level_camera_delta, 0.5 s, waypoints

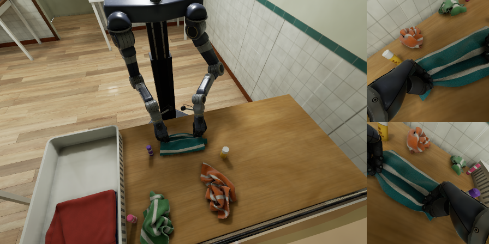R -114 914 547, 17 98 3, 26 -1 -97, 1, tips 17 38 125, 23 54 127, 5 54 125, -12 47 122, -28 49 110. L 66 913 575, -17 98 -5, -26 0 97, 0, tips 15 -38 125, 21 -53 126, 4 -51 125, -13 -47 122, -27 -49 110. Base. Camera 1733, -1 80 59, 100 1 0

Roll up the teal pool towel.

R497482500495500499499t503535482i496479490m500490495r500499500l500500500 L502482505493500498500t504465483i498520491m501509495r500500500l500500500 B500500500
